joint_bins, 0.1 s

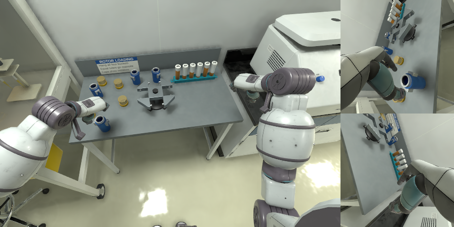R joints 20 14 15 126 27 -91 -48, 591 -362 966, 27 -33 -90, 77 63 0, 40, tips 22 17 153, 22 99 154, 9 54 93. L joints 15 50 -16 125 32 -62 -10, 573 312 890, 26 30 -92, -76 65 -1, 41, tips 22 -16 153, 22 -100 154, 8 -55 93. Torso joints 534. Base. Camera 143 -5 1500, 56 -4 -83, -6 -100 0

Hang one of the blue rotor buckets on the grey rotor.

128 128 128 128 128 128 128 86 128 128 128 128 128 128 128 128 128 125 127 127 126 125 132 127 86 128 127 128 128 128 128 128 128 128 128 128 128 128
